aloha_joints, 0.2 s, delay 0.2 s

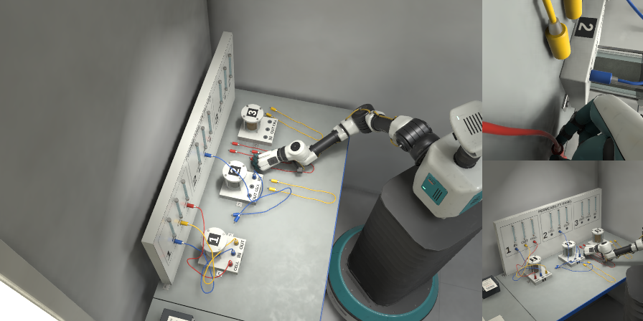R joints -17 49 85 -27 -26 23, 405 -613 14, 20 -79 -57, 97 25 0, 1, tips 15 36 123, 18 60 125, 7 45 63, -10 41 57, -22 41 51. Torso joints 312. Base. Camera 1001 314 1762, -26 -46 -85, -86 51 -1
[-0.305, 0.857, 1.483, -0.464, -0.458, 0.395, 0.01, 0.015, 0.036, 0.123, 0.018, 0.060, 0.125, 0.007, 0.045, 0.063, -0.010, 0.041, 0.057, -0.022, 0.041, 0.051, 0.312, 0.000, 0.000, 0.000]

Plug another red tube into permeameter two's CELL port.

[-0.347, 0.920, 1.544, -0.402, -0.499, 0.408, 0.00, 0.017, 0.045, 0.120, 0.018, 0.048, 0.121, 0.007, 0.045, 0.063, -0.010, 0.044, 0.055, -0.021, 0.042, 0.051, 0.312, 0.000, 0.000, 0.000]
